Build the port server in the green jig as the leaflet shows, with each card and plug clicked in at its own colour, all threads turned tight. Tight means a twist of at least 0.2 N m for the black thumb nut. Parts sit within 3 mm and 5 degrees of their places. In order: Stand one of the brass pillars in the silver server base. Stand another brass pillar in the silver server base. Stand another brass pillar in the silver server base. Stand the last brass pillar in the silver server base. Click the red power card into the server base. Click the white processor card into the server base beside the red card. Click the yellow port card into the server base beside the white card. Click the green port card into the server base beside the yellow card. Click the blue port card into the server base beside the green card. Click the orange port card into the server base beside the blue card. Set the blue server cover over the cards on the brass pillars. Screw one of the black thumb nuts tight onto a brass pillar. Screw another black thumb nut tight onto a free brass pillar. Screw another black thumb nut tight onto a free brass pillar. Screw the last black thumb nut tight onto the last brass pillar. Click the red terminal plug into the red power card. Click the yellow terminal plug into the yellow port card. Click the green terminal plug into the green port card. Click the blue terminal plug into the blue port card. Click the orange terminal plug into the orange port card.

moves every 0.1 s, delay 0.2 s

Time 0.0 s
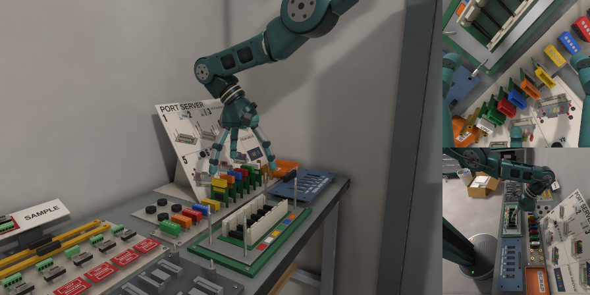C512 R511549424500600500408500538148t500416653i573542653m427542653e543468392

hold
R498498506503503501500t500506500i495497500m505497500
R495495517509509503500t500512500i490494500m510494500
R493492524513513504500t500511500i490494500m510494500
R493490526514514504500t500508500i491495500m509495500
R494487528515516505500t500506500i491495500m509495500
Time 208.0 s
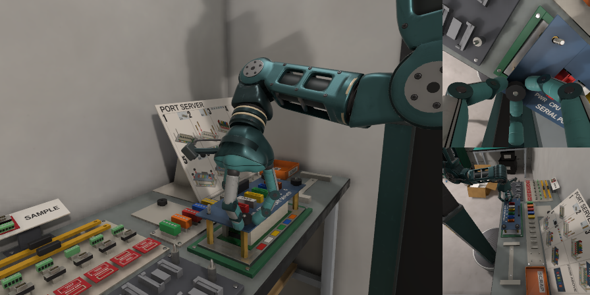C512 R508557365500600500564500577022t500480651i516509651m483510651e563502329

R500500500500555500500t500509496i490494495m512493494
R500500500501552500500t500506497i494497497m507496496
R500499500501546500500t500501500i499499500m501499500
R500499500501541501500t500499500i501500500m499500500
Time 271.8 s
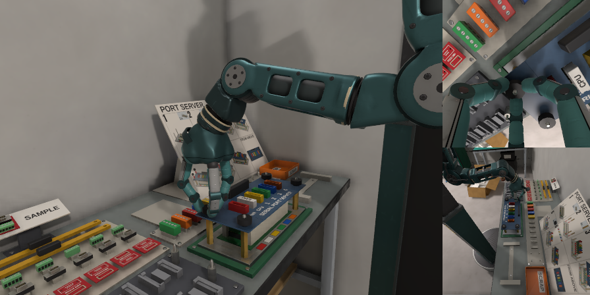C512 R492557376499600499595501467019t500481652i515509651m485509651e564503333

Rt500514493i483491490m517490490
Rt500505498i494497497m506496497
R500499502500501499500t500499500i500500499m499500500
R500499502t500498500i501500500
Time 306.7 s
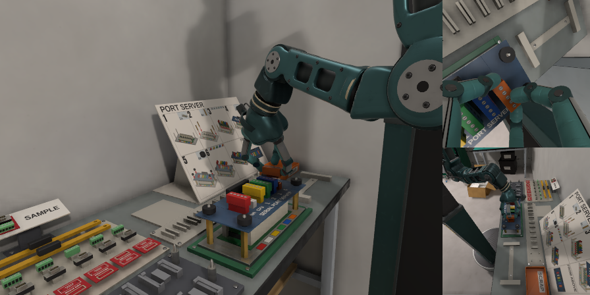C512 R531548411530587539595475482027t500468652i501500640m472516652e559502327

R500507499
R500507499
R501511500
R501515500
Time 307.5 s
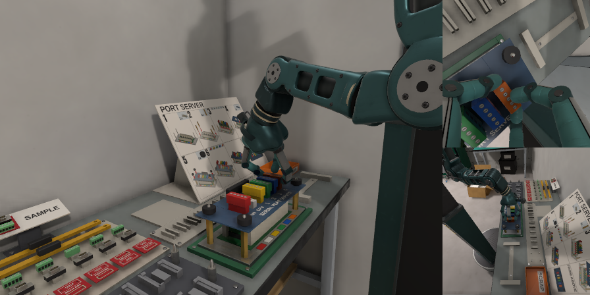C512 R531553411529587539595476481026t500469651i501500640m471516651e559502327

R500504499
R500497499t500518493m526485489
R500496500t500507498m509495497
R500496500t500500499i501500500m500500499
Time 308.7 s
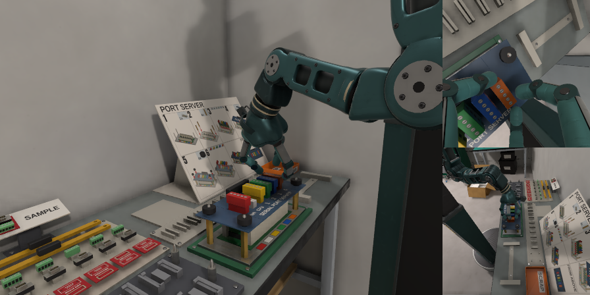C512 R530546411530587538595476481050t500459652i515509646m464521652e559502328

R473456492t500492500i515509502m493504500
R473459493t500498500i509505501m497502500
R478467495
R485477496i502501500m501499500
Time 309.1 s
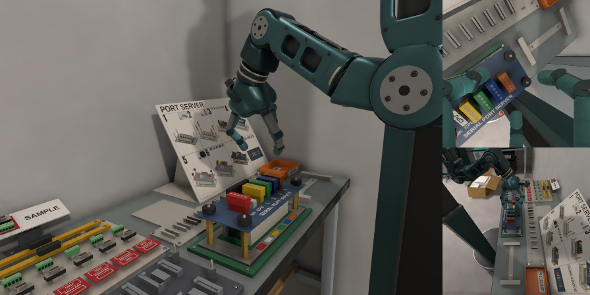C512 R521528409530587539595476481079t500450652i539522652m457525652e555504338

R493489497
R498497499
hold
hold
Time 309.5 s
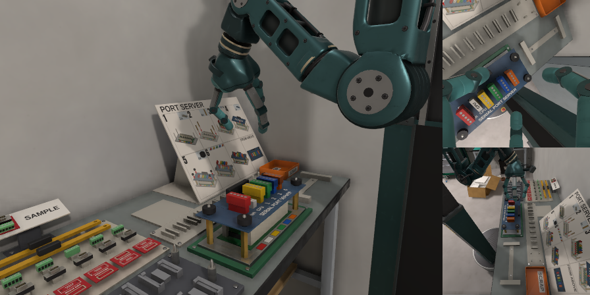C512 R515520407530587538595475481080t500452652i541524652m458524652e551504343

hold
hold
R500500501
hold
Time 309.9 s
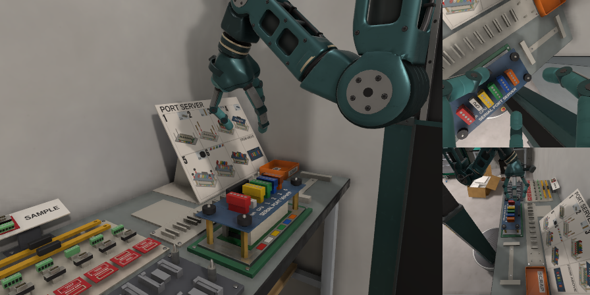C512 R515520407530587538595476481080t500452652i541524652m458524652e551504343

hold
R499500500
hold
hold
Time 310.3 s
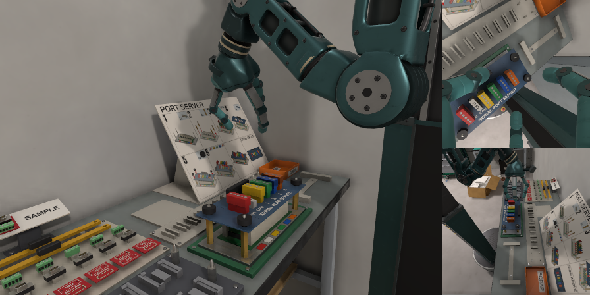C512 R515520407530587538595476481080t500452652i541524652m458524652e551504343

hold
hold
hold
hold
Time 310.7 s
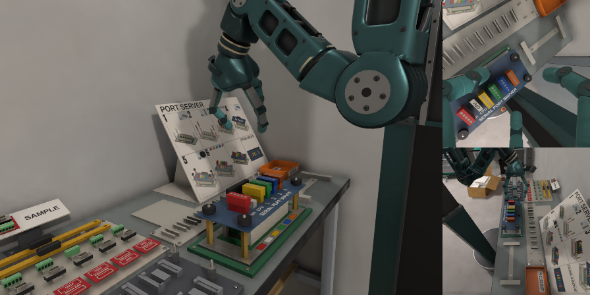C512 R515520407530587538595476481080t500452652i541524652m458524652e551504343

hold
hold
hold
hold
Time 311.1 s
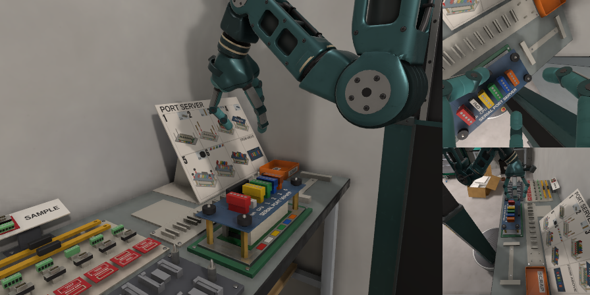C512 R515520407530587538595476481080t500452652i541524652m458524652e551504343

done
